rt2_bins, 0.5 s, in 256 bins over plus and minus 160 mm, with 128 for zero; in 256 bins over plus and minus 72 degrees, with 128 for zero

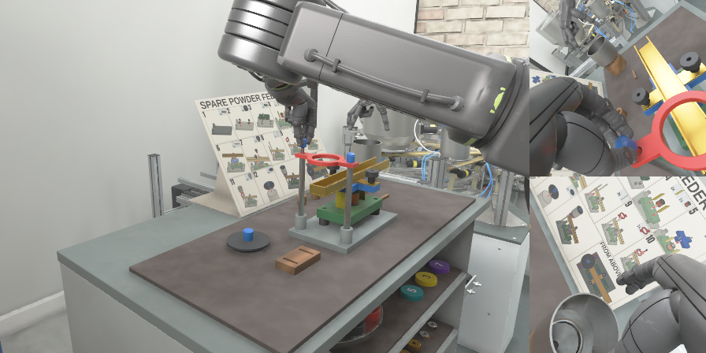R 632 -425 171, 0 0 -100, 86 51 0, 81, tips 13 -11 103, 20 89 104, 5 89 105, -8 34 56, -18 33 50. L 546 -5 213, 1 -6 -100, -19 98 -6, 6, tips 12 -30 104, 19 -48 105, 4 -48 105, -9 -36 47, -18 -35 43. Base. Camera 29 688 397, 64 -71 -29, -75 -67 0

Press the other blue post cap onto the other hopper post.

0 128 128 128 128 128 128 0 128 128 128 128 128 128 128 128 128 128 128 128 128 128 128 128 128 125 128 128 128 255 128 128 128 128 128 128 128 128 128 128 128 128 128 128 128 128 128 128
